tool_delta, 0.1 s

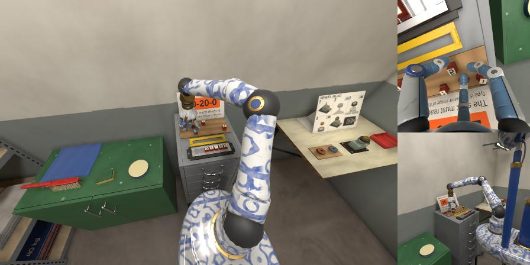R -52 539 526, 0 100 -1, -78 1 63, 31, tips 0 -40 147, 13 8 146, -13 8 147. Base. Head -10 48. Camera 605, 0 74 67, 100 0 0

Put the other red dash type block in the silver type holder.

R492551503498499469499t500499500i500500500m500500500 B500500500
